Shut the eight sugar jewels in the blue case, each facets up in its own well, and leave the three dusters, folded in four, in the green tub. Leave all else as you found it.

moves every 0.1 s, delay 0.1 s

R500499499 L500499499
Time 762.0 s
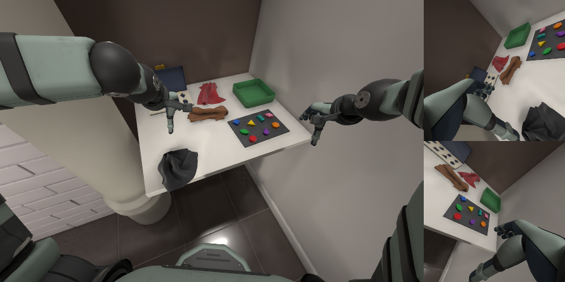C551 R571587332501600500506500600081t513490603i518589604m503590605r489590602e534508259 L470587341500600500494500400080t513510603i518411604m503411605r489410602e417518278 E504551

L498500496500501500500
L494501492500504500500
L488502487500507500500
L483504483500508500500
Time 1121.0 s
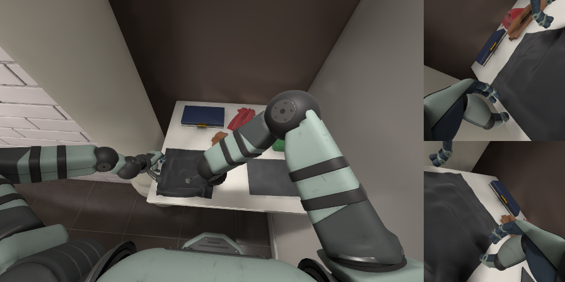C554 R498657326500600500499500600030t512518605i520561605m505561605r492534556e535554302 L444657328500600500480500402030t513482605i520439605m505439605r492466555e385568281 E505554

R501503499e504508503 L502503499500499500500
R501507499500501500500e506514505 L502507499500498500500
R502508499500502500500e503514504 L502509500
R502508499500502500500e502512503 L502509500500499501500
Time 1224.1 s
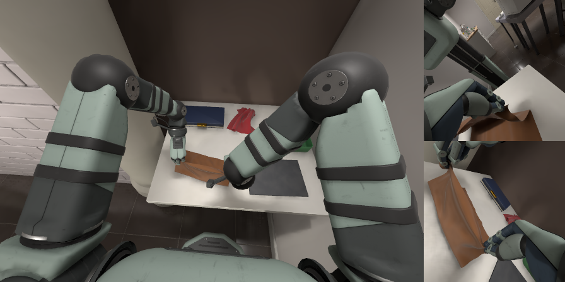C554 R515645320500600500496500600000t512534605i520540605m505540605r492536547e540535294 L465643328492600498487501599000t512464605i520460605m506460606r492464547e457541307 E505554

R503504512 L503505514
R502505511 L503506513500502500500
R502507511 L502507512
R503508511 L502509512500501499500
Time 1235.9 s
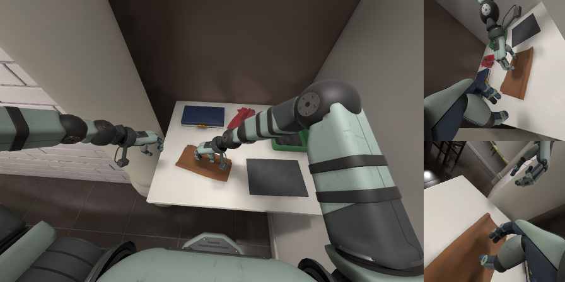C554 R493653336500600500406500533035t513516604i520564605m506564605r492534556e548549302 L445631331500600499423500436024t513479604i520442606m505442606r492467556e396533275 E505554

R500506503
R499506503500501500500
R499506503
R499505503
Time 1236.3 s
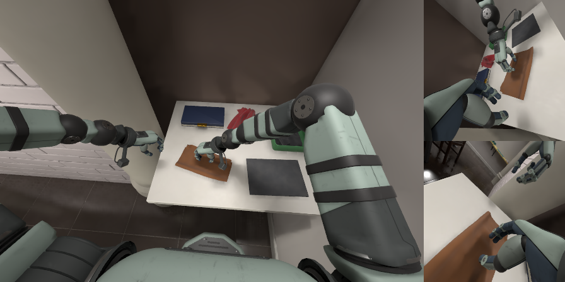C554 R492656338500600500406500534035t513516604i520564605m506564605r492534556e547552303 L445631331500600499423500436024t513479604i520442606m505442606r492467556e396533275 E505554

R500506503
R500506503
R499506503501501499500
R499506503
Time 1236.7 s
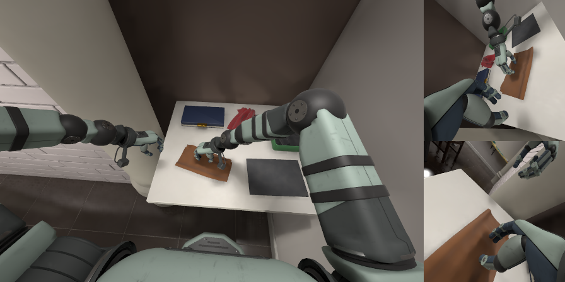C554 R492659339500600499406500534035t513516604i520564605m506564605r492534556e547555304 L445631331500600499423500436024t513479604i520442606m505442606r492467556e396533275 E505554

R500506501
R501506500
R501507500
R501508499
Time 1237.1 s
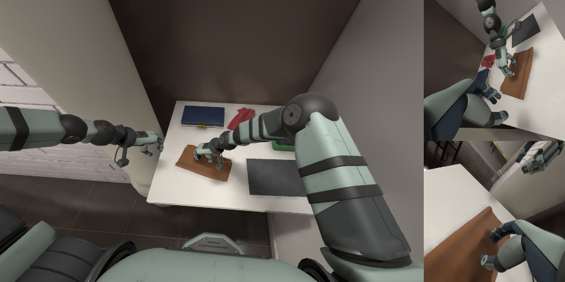C554 R491662341501600500406501535035t513516604i520564605m506564605r492534556e546557304 L445631331500600499423500436024t513479604i520442606m505442606r492467556e396533275 E505554

R501505499
R501502499
hold
hold
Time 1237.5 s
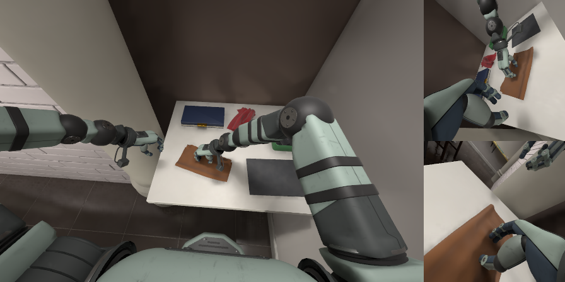C554 R491664341501600500406501535035t513516604i520564605m506564605r492534556e545560305 L445631331500600499423500436024t513479604i520442606m505442606r492467556e396533275 E505554

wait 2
R501501499
R501502499
R501503499
R501503499
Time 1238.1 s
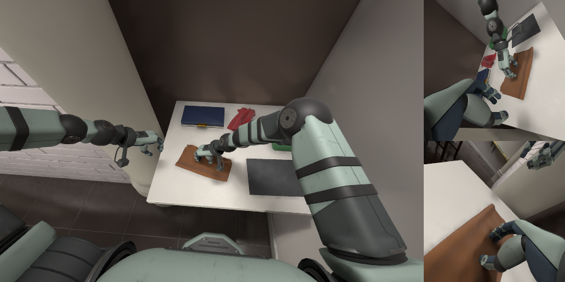C554 R491665341501600500406501535035t513516604i520564605m506564605r492534556e545560305 L445631331500600499423500436024t513479604i520442606m505442606r492467556e396533275 E505554

R501503498
hold
R501503499499500500500
hold
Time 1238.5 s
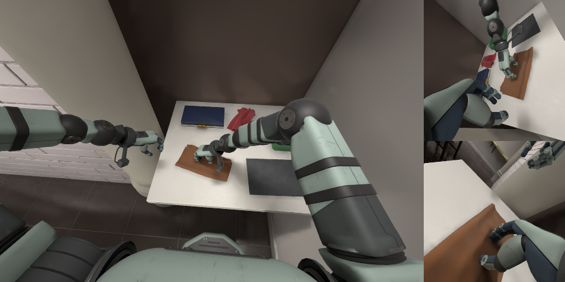C554 R491666341501600501406500535035t513515604i520563605m505563605r492534556e545561305 L445631331500600500423500436024t513479604i520442606m505442606r492467556e396533276 E505554

hold
Rt500502500i500499500m500499500
R501502498t500505500i500496500m500496500
hold
Ri500496500m500496500
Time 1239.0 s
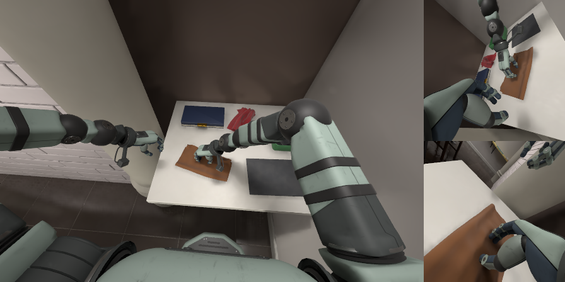C554 R491665341500600500406500535031t512517604i520561605m505561605r492534556e545561305 L445631331500600499423500436024t513479604i520442606m505442606r492467556e396533276 E505554

R502502498t500504500i500496500m500496500
Ri500496500m500496500
Rt500504500i500496500m500496500
Rt500504500i500496500m500496500
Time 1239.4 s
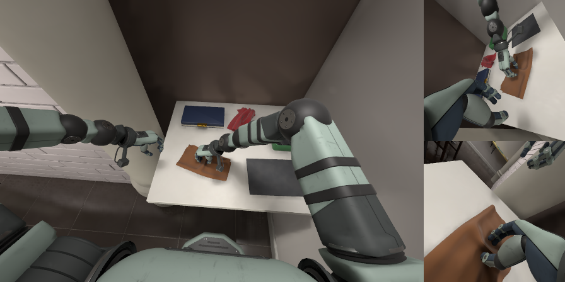C554 R491665341500600500406500535023t512521604i520557605m505556605r492534556e545561305 L445631331500600500423500436024t513479604i520442606m505442606r492467556e396533276 E505554

Rt500504500i500496500m500496500
Rt500504500i500496500m500496500
R502501499t500504500i500496500m500496500
Rt500504500i500496500m500496500
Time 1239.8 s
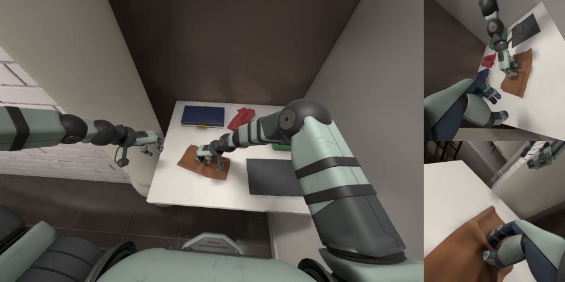C554 R491665341501600500406501535015t512524604i520552605m505551605r492534556e545561305 L445631331500600500423500436024t513479604i520442606m505442606r492467556e396533276 E505554

R501502499t500504500i500496500m500496500
Rt500505500i500496500m500496500
Rt500505500i500495500m500495500
Rt500506500i500495500m500495500
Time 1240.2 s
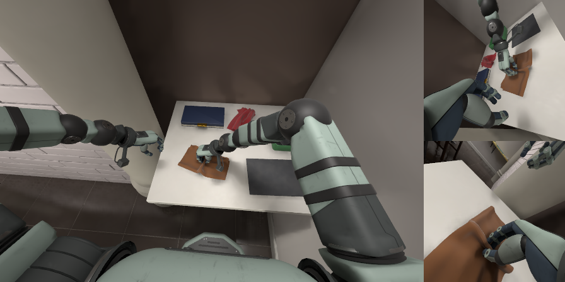C554 R491665341501600500406501535007t512528605i520548605m506547605r492534556e545561305 L445631331500600500423500436024t513479604i520442606m505442606r492467556e396533276 E505554

Rt500506500i500495500m500495500
R501502498t500502499i500495499m500494499
Ri500494499m500494500
R501502499t501511497i499497499m499497498
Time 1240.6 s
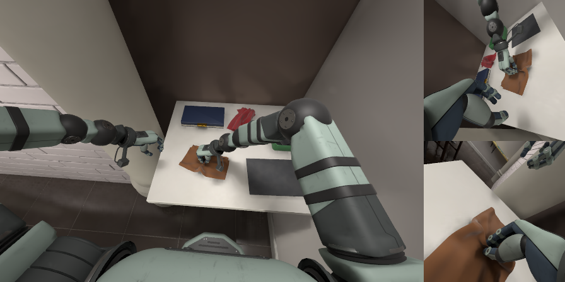C554 R491665341501600500406501535000t512529605i520542605m506542606r492534556e545561305 L445631331500600500423500436024t513479604i520442606m505442606r492467556e396533276 E505554

Rt502524492i497492497m498493495r500500498
Rt504534484i496488494m498488491
Rt505535481i495485492m499485490r500500497
hold
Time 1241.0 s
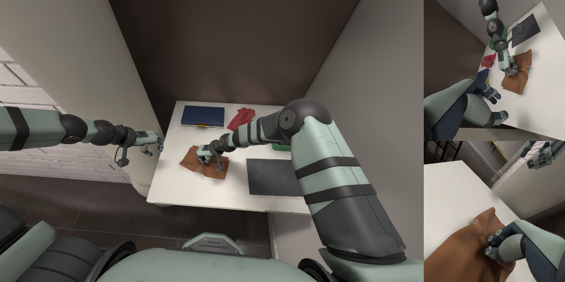C554 R491665341501600500406501535000t512531605i518542605m504542605r492534554e545561305 L445631331500600500423500436024t513479604i520442606m505442606r492467556e396533276 E505554

Rt505534482r500500498
Rr500500498
Rr500500498
Rr500500498
Rr500500498
R501499499r500500498
R501498499r500501498
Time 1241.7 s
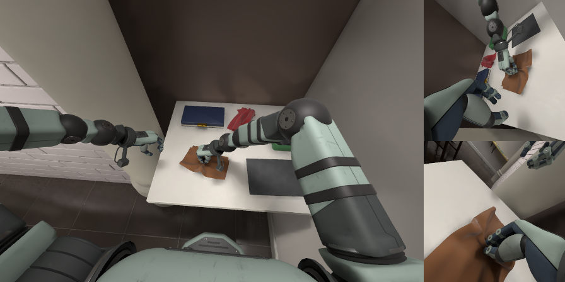C554 R491665341501600500406501535000t513531605i521542605m505542605r492534550e545561305 L445631331500600500423500436024t513479604i520442606m505442606r492467556e396533276 E505554

R501497498
R501493498r500501499
R501490498r500501499
R501488499
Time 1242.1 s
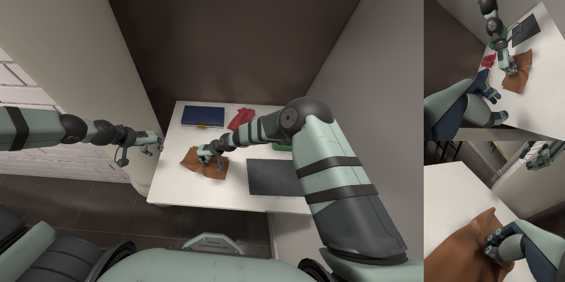C554 R491664341501600500406501535000t513531605i521541605m505542606r492535548e545559305 L445631331500600499423500436024t513479604i520442606m505442606r492467556e396533275 E505554

R501488499
R501488499
R501486499
R501484499
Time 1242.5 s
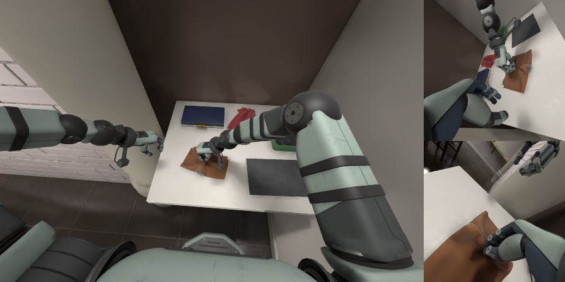C554 R491659341501600500406501535000t513531605i521541605m505542606r492536547e546555304 L445631331500600499423500436024t513479604i520442606m505442606r492467556e396533275 E505554

R501483499
R501483498
R500482498
R500482499
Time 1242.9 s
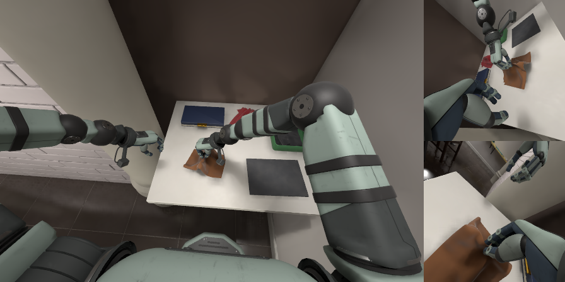C554 R491652341501600500406501535000t513531605i521541605m505542606r492536547e546549302 L445631331500600499423500436024t513479604i520442606m505442606r492467556e396533275 E505554

R501483499
R501483499
R501482499
R501482499
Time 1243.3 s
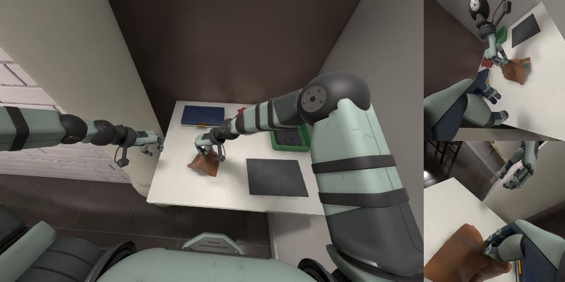C554 R491645341501600500406501535000t513531605i521541605m505542606r492536547e547544300 L445631331500600499423500436024t513479604i520442606m505442606r492467556e396533275 E505554

R501483499
R501483499
R501483499
R501486499
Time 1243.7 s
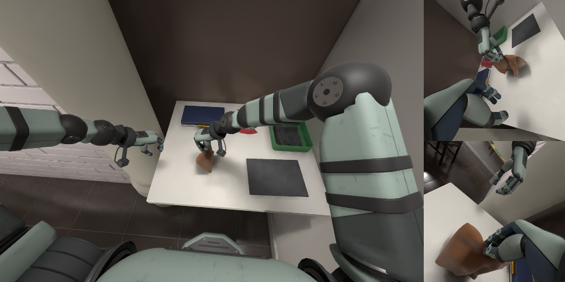C554 R491637341501600500406501535000t513531605i521541605m505542606r492536547e548538297 L445631331500600499423500436024t513479604i520442606m505442606r492467556e396533275 E505554

R501490498
R501494499
hold
hold
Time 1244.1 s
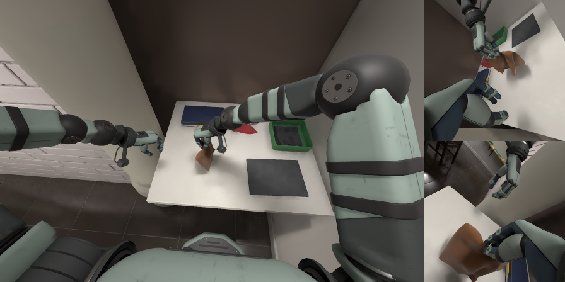C554 R491633341501600500406501535000t513531605i521541605m505542606r492536547e548535296 L445631331500600500423500436024t513479604i520442606m505442606r492467556e396533276 E505554

hold
hold
hold
hold
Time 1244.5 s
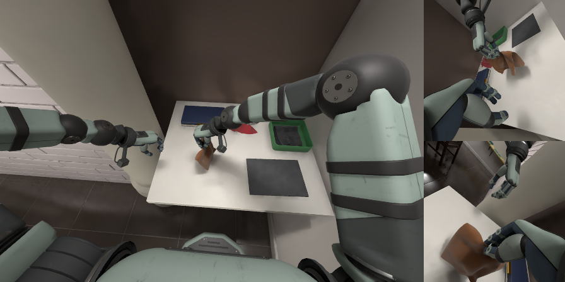C554 R491632341501600500406501535000t513531605i521541605m505542606r492536547e548535296 L445631331500600499423500436024t513479604i520442606m505442606r492467556e396533275 E505554

hold
hold
hold
hold
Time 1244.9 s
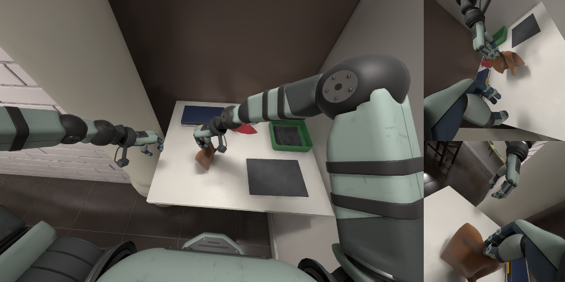C554 R491632341501600500406501535000t513531605i521541605m505542606r492536547e548535296 L445631331500600499423500436024t513479604i520442606m505442606r492467556e396533275 E505554

hold
hold
hold
hold
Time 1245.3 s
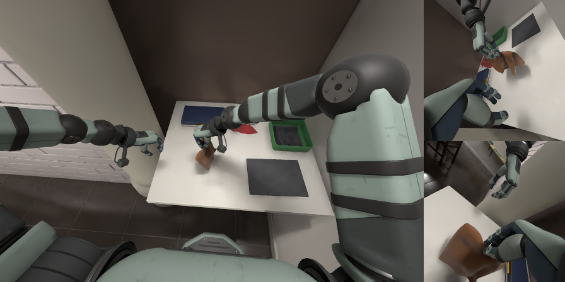C554 R491632341501600500406501535000t513531605i521541605m505542606r492536547e548535296 L445631331500600499423500436024t513479604i520442606m505442606r492467556e396533275 E505554

hold
hold
hold
hold
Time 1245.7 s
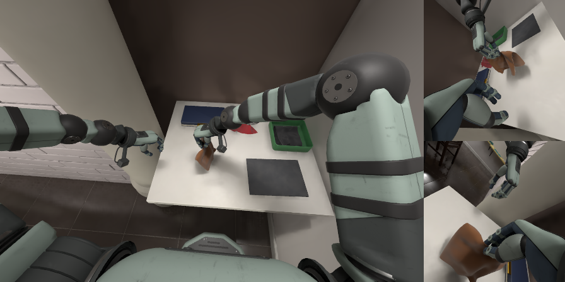C554 R491632341501600500406501535000t513531605i521541605m505542606r492536547e548535296 L445631331500600499423500436024t513479604i520442606m505442606r492467556e396533275 E505554

R505499498500502500500
R509499498500504500500
R514498498501506500500
R519498498500509500500
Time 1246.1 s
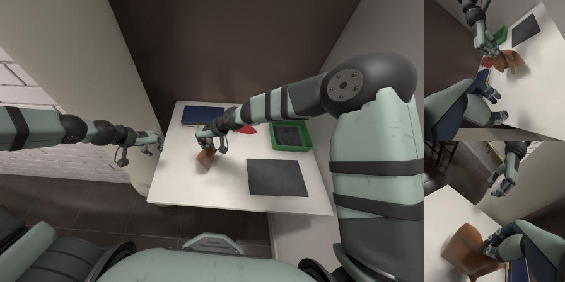C554 R493632340501600500408501539000t513531605i521541605m505542606r492536547e549535295 L445631331500600499423500436024t513479604i520442606m505442606r492467556e396533275 E505554

R524498497500511500500
R527498497500513500500
R528497497500514500500
R529498497500514500500
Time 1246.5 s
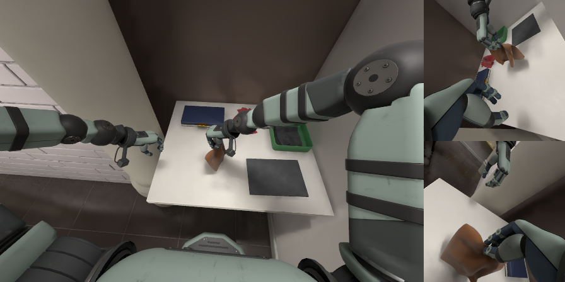C554 R504632340500600500416501555000t512531605i521541605m505542606r492536547e555531293 L445631331500600499423500436024t513479604i520442606m505442606r492467556e396533276 E505554

R529498497500514500500
R529498497500514500500
R528498497500514500500
R528497497501514500500
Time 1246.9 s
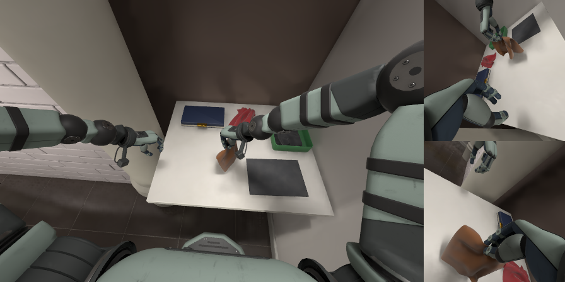C554 R516631339500600499430500572000t512531605i521541605m505542606r492536547e561527290 L445631331500600499423500436024t513479604i520442606m505442606r492467556e396533276 E505554

R528498497501513500500t505534482i495486493e515496493
R529498497500514500500e515496493
R529498497500514500500
R529498497500514499500
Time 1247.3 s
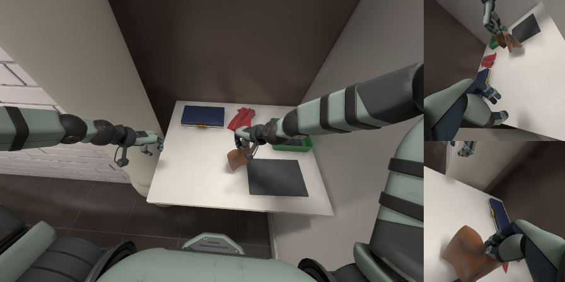C554 R528630338500600500447500585000t512531605i519541605m505543606r492536547e567525286 L445631331500600499423500436024t513479604i520442606m505442606r492467556e396533276 E505554

R530499498500514499500
R530500498500513500500
R532500499500513500500
R532500499500514500500
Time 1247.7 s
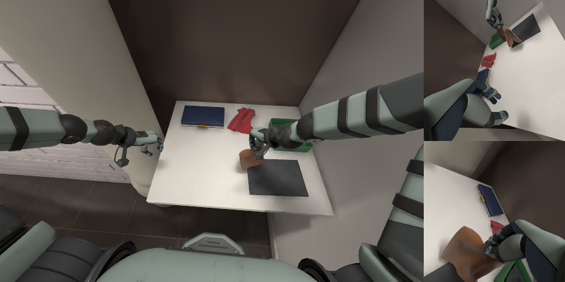C554 R541630338500600500466500594000t512532605i519541605m505543606r492536547e572523283 L445631331500600499423500436024t513479604i520442606m505442606r492467556e396533276 E505554

R531500498500514500500
R531501498500513500500
R531500499500513500500
R532500499500514500500
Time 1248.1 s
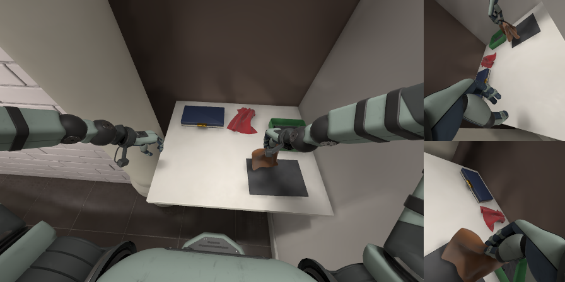C554 R555631337500600500486500599000t512532605i519541605m505543606r492536547e576522280 L445631331500600499423500436024t513479604i520442606m505442606r492467556e396533276 E505554

R532501499500514500500
R532501499500513499500
R530501500500512499500
R528501501500511500500
